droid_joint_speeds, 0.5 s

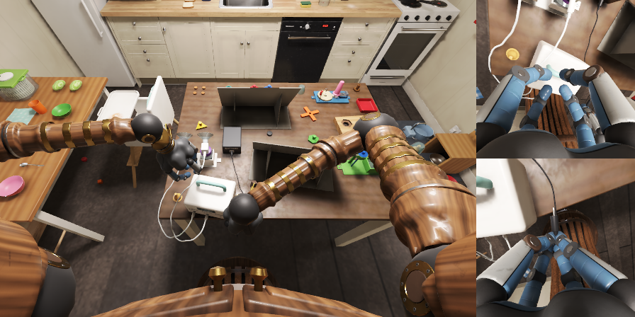R joints 24 69 -128 135 39 -88 -82, 338 -16 133, 19 -1 -98, -90 -41 -17, 0, tips 0 -8 181, 8 0 183, -3 7 182, -12 -3 184. L joints 63 82 -113 132 -114 65 44, 508 188 234, 10 -22 -97, 86 -46 20, 26, tips 0 23 179, 23 0 179, 0 -23 179, -23 0 179. Torso joints 586. Base. Head 0 57. Camera 107 2 937, 54 0 -84, 0 -100 0

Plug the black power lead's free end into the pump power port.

[-0.42, -0.33, -0.06, -0.23, -0.30, -0.30, 0.24, 1.00, 0.000, -0.012, 0.009, 0.021, 0.001, 0.016, 0.000, 0.020, 0.015, -0.018, -0.001, 0.018, 0.24, -0.21, -0.24, 0.10, -0.21, -0.24, -0.02, 0.86, 0.000, 0.000, 0.000, 0.000, 0.000, 0.000, 0.000, 0.000, 0.000, 0.000, 0.000, 0.000, 0.001, 0.000, 0.000, 0.000, 0.00, 0.00]
